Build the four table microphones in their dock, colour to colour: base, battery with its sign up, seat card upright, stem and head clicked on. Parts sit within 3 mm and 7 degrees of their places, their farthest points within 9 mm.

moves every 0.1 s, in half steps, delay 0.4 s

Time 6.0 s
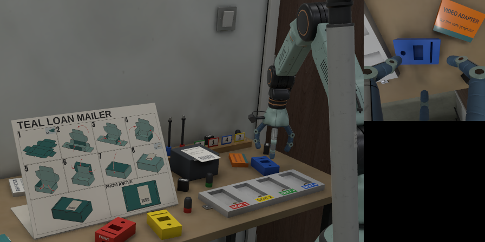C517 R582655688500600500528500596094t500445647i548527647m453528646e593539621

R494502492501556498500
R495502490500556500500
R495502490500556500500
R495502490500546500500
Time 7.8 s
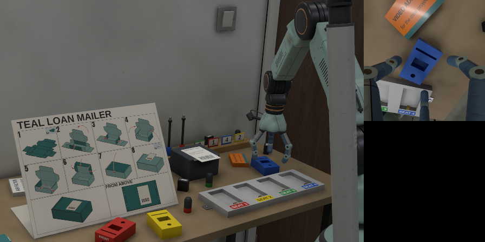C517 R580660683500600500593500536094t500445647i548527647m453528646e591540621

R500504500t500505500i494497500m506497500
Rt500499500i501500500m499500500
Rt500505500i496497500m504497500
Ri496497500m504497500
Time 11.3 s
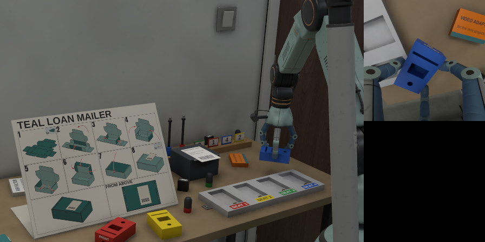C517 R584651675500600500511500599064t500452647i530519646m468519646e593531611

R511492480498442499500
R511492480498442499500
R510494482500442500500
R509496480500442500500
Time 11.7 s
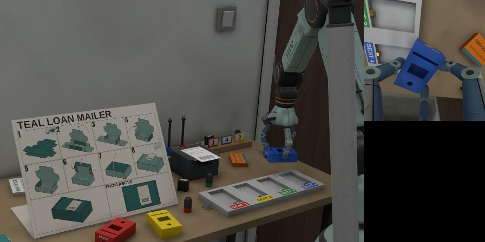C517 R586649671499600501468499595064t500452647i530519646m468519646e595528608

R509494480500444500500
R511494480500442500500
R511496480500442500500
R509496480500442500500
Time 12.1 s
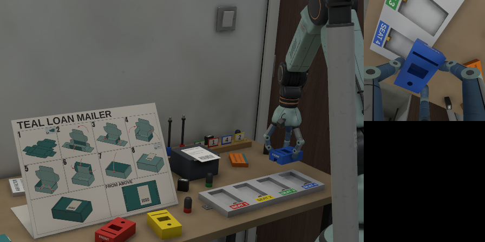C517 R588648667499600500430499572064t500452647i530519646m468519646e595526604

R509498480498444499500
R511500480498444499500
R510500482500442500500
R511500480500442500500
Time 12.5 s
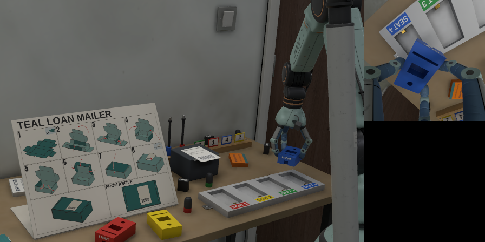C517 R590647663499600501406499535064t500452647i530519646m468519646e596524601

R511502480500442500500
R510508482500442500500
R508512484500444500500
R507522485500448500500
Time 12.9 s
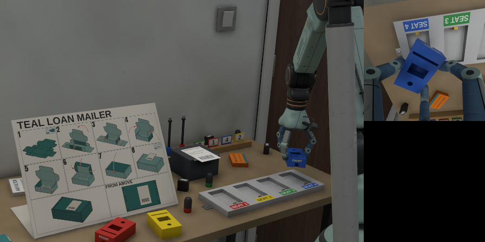C517 R592648658499600500400499493064t500452647i530519646m468519646e597523599

R506530489500456500500
R503534492500472500500
R501530498
R500516500
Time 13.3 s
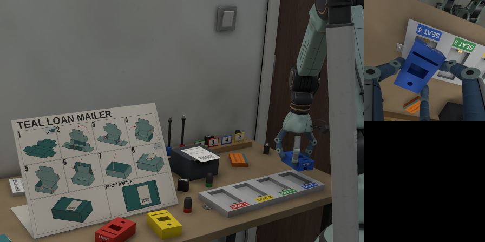C517 R594651655499600500412499453064t500452647i530519646m468519646e598523599

R500504500
hold
hold
R499502497
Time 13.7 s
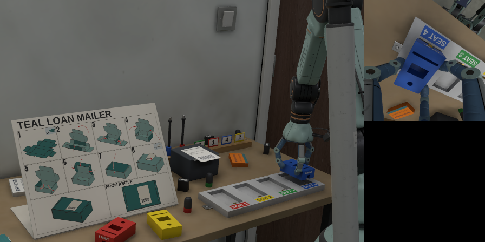C517 R595657654499600500418499442064t500452647i530519646m468519646e597525603

R497506497503498499500
R496508499
R498508499
R500510500
R500512500
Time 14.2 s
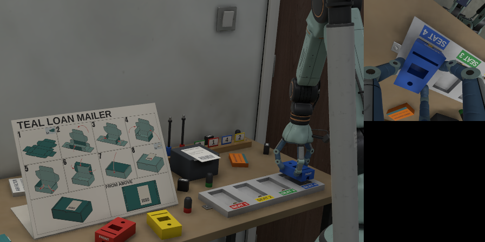C517 R594658654499600501419500442064t500452647i530519646m468519646e597525603

R500510500
R500508500
R500508500
R500510500
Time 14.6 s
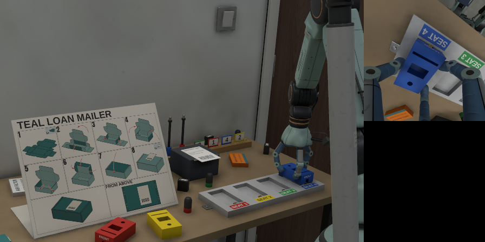C517 R594660654500600501419500442064t500452647i530519646m468519646e596526605

R500508500
R500506500
hold
hold
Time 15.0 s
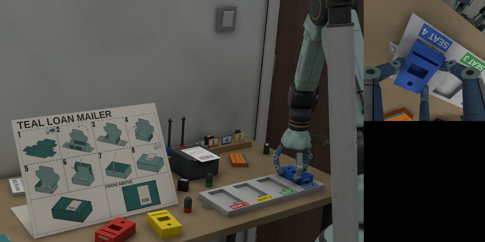C517 R594663654500600501419500442064t500452647i530519646m468519646e596527606

R500502500t500512498i496494499m503495499
Rt500504500i499497500m501498500
Rt500499500i501500500m499500500
Rt500497500i503501500m497501500
Rt500495500i505502500m495502500
Rt500491500i516507500m485508500
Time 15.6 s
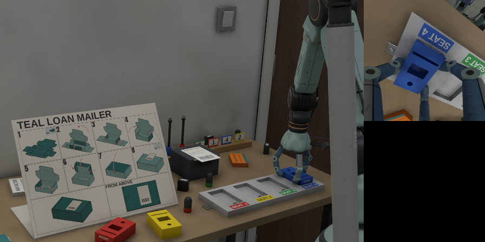C517 R594663654500600501419500442067t500450647i531520646m468519646e596528607

Rt500494500i515507500m487507500
Rt500501500i510505500m492504500
R500496500i505502500m496502500
R500484500
R500470500i501500500
R497460497
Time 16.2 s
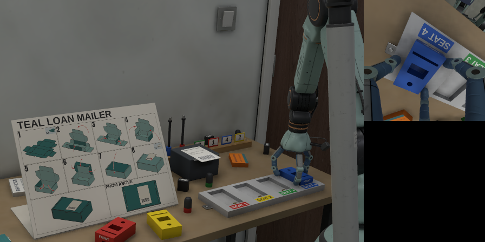C517 R594664654500600501419500442091t500442647i544526646m455526646e596528607

R492454493t500499499i501501500
R475458479
R457466465500502500500t500499500
R438474450
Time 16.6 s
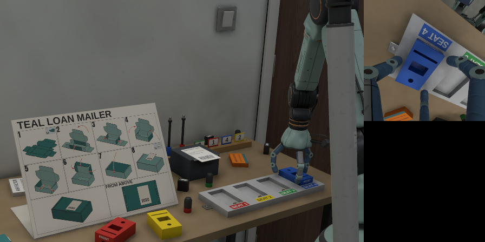C517 R594659654500600501419500442092t500446647i547527646m453527647e596525602

R424480437498502499500
R419486431498504499500
R418488431
R416490430499504502500
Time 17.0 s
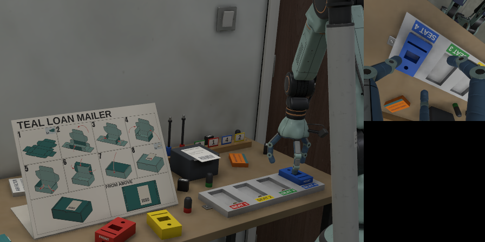C517 R587651648500600502418501442094t500445646i548528646m453527646e595520592

R414494429
R414496428497504501500
R416496430497504501500
R418496431
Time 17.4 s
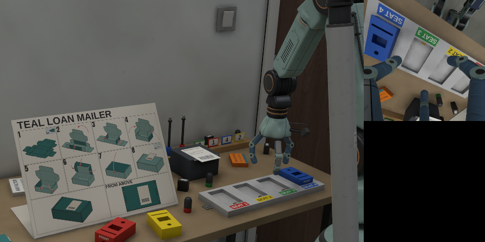C517 R569647633501600501417501444094t500445647i548528646m453527646e593517583

R416498430499504502500
R416500430
R414500429497504501500
R412500429497504501500
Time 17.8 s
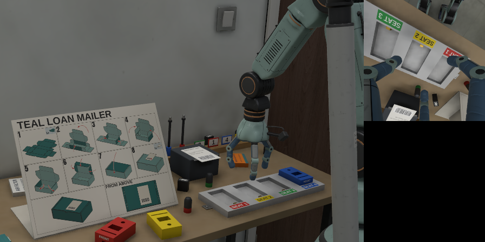C517 R551646617501600501415501447094t500445647i548528646m453527646e591517579

R412500429
R414502428497504501500
R416504430
R414508429499504502500
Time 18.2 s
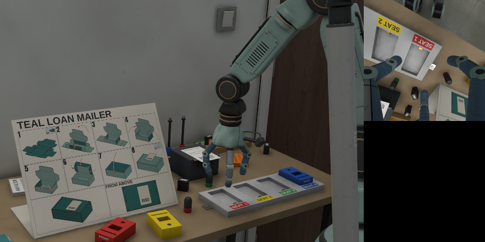C517 R533646602501600501414501449094t500445647i548528646m453527646e584519578

R416510430499504502500
R418514431
R424520437497502501500
R442528453
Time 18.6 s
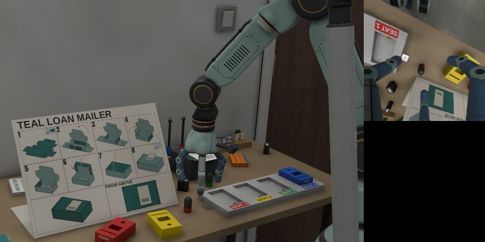C517 R514646587501600501413501451094t500445647i548528646m453527646e573523575

R462532469
R480532483
R492530493
R498520499
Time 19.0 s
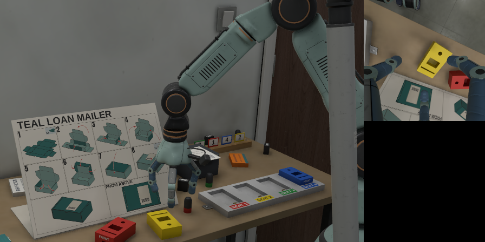C517 R497649572501600500412501453094t500445647i548528646m453527646e560530571

hold
hold
hold
R499508502
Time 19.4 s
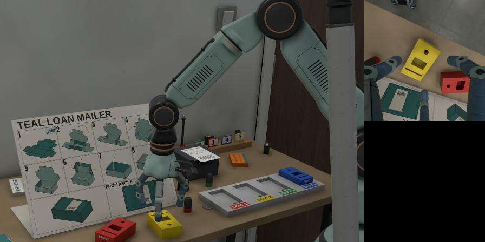C517 R493656569500600500412500453094t500445647i548528646m453527646e555534571

R501516503
R501524503
R500530500
R500528500
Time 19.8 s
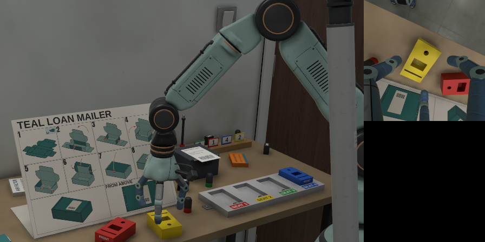C517 R493657569500600500412500453094t500445647i548528646m453527646e555534571

R500524500i499499500m501500500
R500518500t500504500i494496500m505497500
R500510500i495497500m504498500
Rt500504500i495497500m504497500
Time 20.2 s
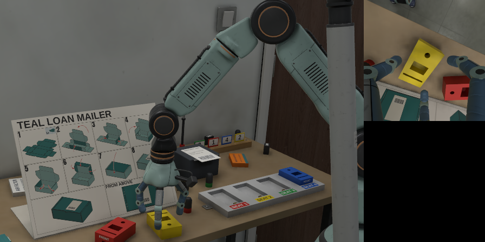C517 R493662569500600500412500453094t500445647i548528646m453527646e552537571

Rt500504500i495497500m504497500
Rt500505500m504497500
Rt500505500i496498500m504498500
Rt500505500i496498500m504498500
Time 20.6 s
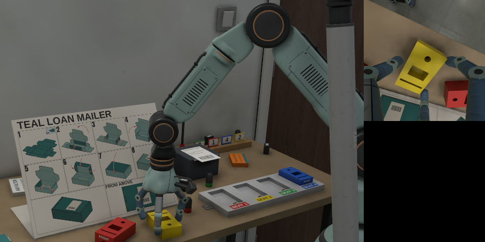C517 R493665569500600500412500453085t500448647i543525646m457525646e550538571

Rt500499500i496498500m504498500
Rt500499500i496497500m499500500
Ri496497500m499500500
Ri496497500
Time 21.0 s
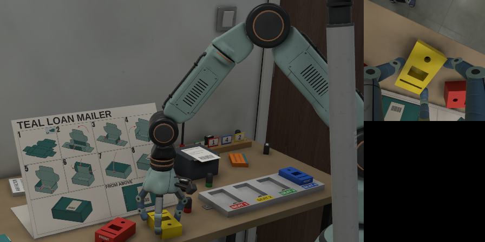C517 R493665569500600500412500453075t500453647i539523646m461523647e550538571

Ri496497500
Rt500503500i498498500m503498500
Rt500508499i493495499m509495499
Rt500512498i488492497m514492497
R500498500t500513498i487491496m513492497
R500486500t500515497i487490496m510491497
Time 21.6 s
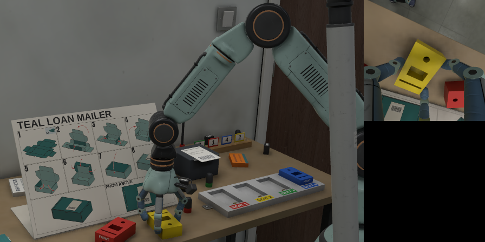C517 R493665569500600500412500453074t500451647i535521647m461523647e551538571

R502472501500502500500t500516497i490489496m506492498
R508458507500508500500t500514498i492489497
R518450516500514500500t500514498i493488497m505491498
R533454528500530500500
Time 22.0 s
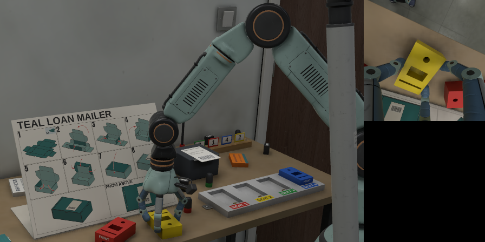C517 R493665569500600500412500453064t500453647i530521646m470520646e551537571

R542460539500546500500i494487497m504491498
R545468542501554498500
R544476540501558498500
R541482537503560499500
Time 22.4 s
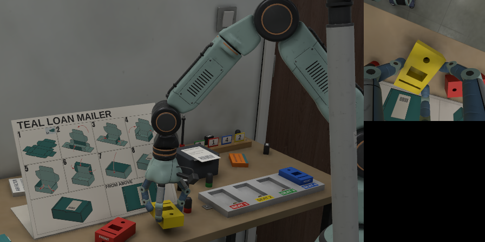C517 R496656572500600500408500461063t500453647i529520646m470520646e559531572

R541484537503560499500i495487497m503491499
R543486537500560500500
R543488537500558500500
R542488539501558498500i495487497m501491498
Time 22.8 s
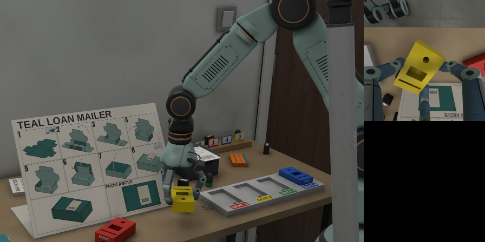C517 R506650581500600500400500502063t500453647i529519646m470519645e568526575

R544490540501560498500
R542492539500558500500
R542494539500558500500
R544494538501558498500m501490499
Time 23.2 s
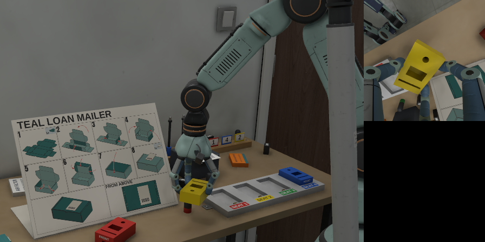C517 R515647589500600500411500546063t500452647i530519646m470519646e575522577

R544494538503560499500
R544496540503560499500
R544496540501558498500
R542496539501558498500
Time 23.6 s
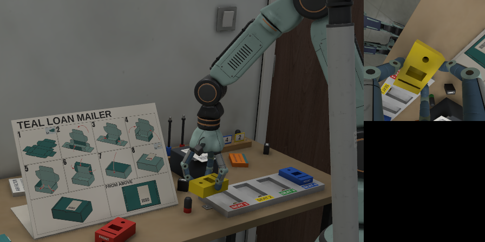C517 R524646597500600500440500580063t500452647i530519646m470518645e581520578

R542498539501558498500
R542500539500560500500
R544502540502560501500
R544502538503558499500
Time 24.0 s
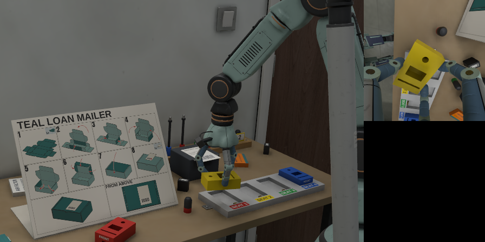C517 R534645606501600500481500598063t500451647i529519646m469518646e586519579

R543504537501558498500
R543506537501558498500
R543508537501558498500
R546514540502556501500
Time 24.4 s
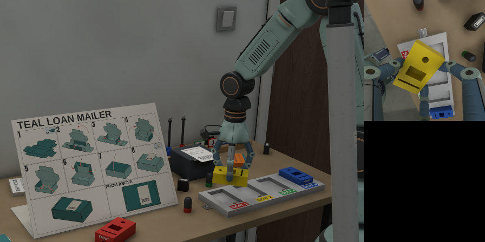C517 R544646615500600500526500596063t500451647i529518646m469518646e589518580

R549522543502550501500
R539530536501534498500
R526536523501520498500
R513538513
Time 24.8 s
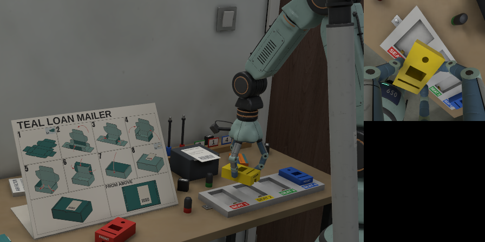C517 R553648623501600499566500575063t500451647i529518646m469518646e590518583

R505532504
R503518499500500500500
R501504498
hold
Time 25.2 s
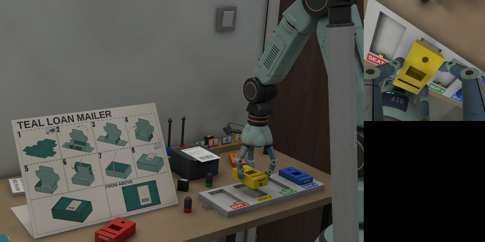C517 R560654630501600500581500558063t500451647i529518646m469518646e588521588

hold
R499502502499498502500
R501504504
R501506504497498501500
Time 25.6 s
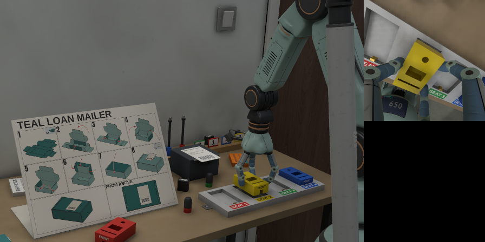C517 R561658630501600500582499558063t500451647i529518646m469518646e586523592

R501506503497498501500
R500508500
R500508500
R500508500
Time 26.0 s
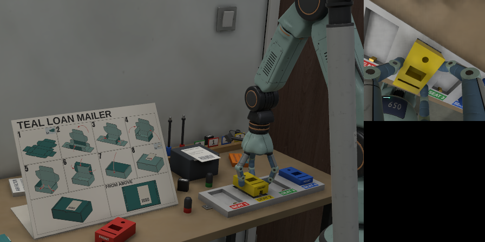C517 R561659631500600499581501559063t500451647i529518646m469518646e585523593

R500506500
R500508500
R500508500
R500506500
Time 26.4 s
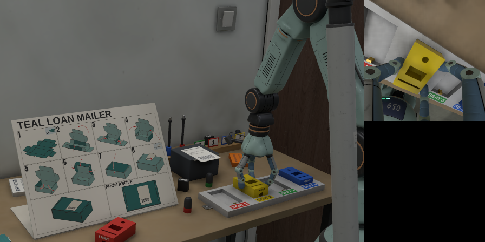C517 R561661631500600498581501559063t500451647i529518646m469518646e585524594

R501506498
hold
R500500500
Rm501492499
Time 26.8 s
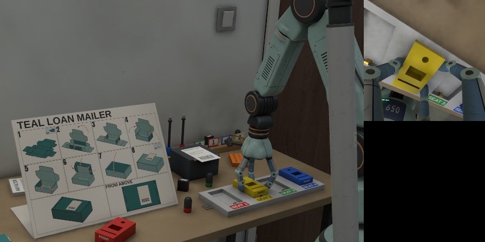C517 R561663631500600498581501559063t500451647i529518646m469518646e583525596

hold
Rt500512498i497491498m501495499
Rt500504500i499497500m500498500
Rt500499500i501501500m499500500
Rt500497500i503502500m497501500
Rt500495500i505502500m495502500
Rt500491500i517507500m485508500
Rt500494500i514506501
Rt500501499m491505500
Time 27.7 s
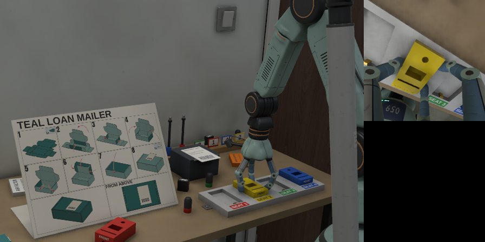C517 R561663631500600498581501559066t500450647i529520646m469518646e583525596

R500498500t500504500i505502500m496503500
R500488500i504502500
R500474500i502501500
R499460497
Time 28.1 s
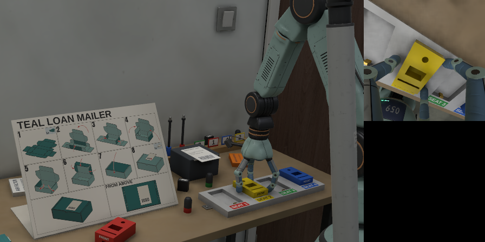C517 R561663631500600498581501559090t500442647i543525646m456525646e583525596

R492454493t500504500i497498500m503498500
R478456482500498500500i495497500m505497500
R461462470i497498500m503498500
R443472456500494500500t500504500i495497500m505497500
